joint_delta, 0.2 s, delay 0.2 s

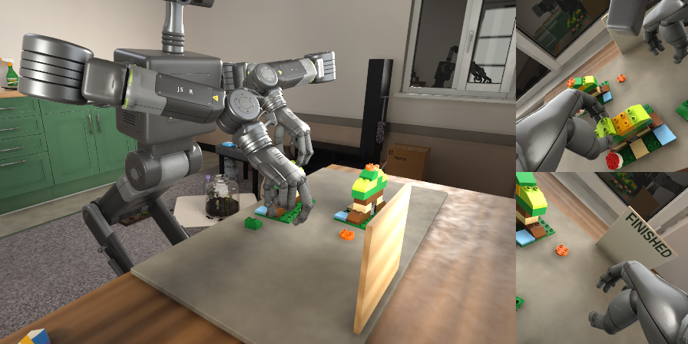R joints 110 45 -111 108 57 -58 71, 560 -170 831, 0 0 -100, 100 8 0, 41, tips 15 19 124, 23 74 125, 6 75 125, -10 40 66, -21 39 59. L joints 107 22 -96 119 58 -91 103, 455 18 875, 1 0 -100, -100 -7 -1, 25, tips 14 -26 124, 23 -67 125, 6 -67 125, -10 -42 56, -22 -41 51. Torso joints 188. Base. Camera 880 -691 1117, -57 76 -31, 80 60 1

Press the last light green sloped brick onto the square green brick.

R500499500497502501498501t500499500i500500500m500500500r500500500l500500500 L487501489501484506504485t504468488i498515495m499516494r500500500l501501501 B500500500
